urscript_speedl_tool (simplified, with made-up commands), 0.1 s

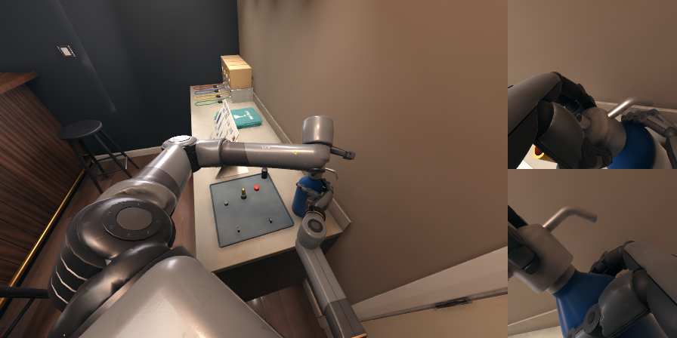R 235 513 443, -21 21 96, 98 -1 22, 83, tips 23 -10 123, 27 84 125, 6 93 124, -17 93 121. L 225 418 443, 2 100 0, -49 1 -87, 44, tips 18 -16 124, 26 -78 124, 6 -75 124, -14 -43 56. Base. Head 36 44. Camera 691, 0 70 72, 100 0 0

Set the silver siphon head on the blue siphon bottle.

right: speedl(in_tool([0.000, 0.000, 0.000, 0.00, 0.00, 0.00]), a=5)
right: rq_move(74)
right: set_thumb([0.000, 0.000, 0.000])
right: set_index([0.000, 0.000, 0.000])
right: set_middle([0.000, 0.000, 0.000])
right: set_ring([0.000, 0.000, 0.000])
left: speedl(in_tool([-0.001, -0.004, 0.001, -0.05, 0.02, 1.55]), a=5)
left: rq_move(177)
left: set_thumb([0.000, 0.000, 0.000])
left: set_index([0.000, 0.000, 0.000])
left: set_middle([0.000, 0.000, 0.000])
left: set_ring([0.000, 0.000, 0.000])
set_base([0.000, 0.000, 0.00])
set_head([0.00, 0.00])
